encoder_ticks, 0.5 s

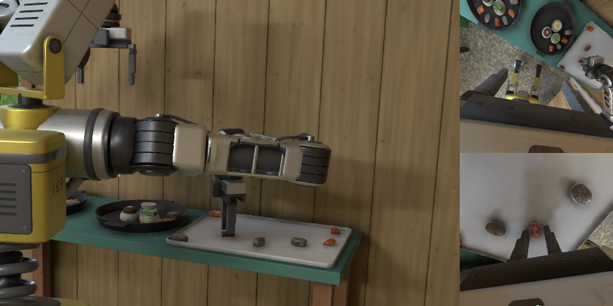R joints 71 69 -73 109 -97 91 -73, 406 -331 29, 0 0 -100, -93 -36 0, 30. L joints 132 0 -92 57 128 -110 64, 402 -31 372, 0 0 -100, 0 -100 0, 110. Torso joints 337. Base. Camera -944 -415 422, 99 6 -16, 7 -100 3
2851,2837,1216,3285,948,3083,1217,30,3554,2046,1003,2701,3507,797,2775,110,337,0,0,2048

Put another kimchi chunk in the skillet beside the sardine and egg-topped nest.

2839,2834,1210,3282,938,3068,1216,23,3554,2046,1003,2701,3507,797,2775,110,337,0,0,2048
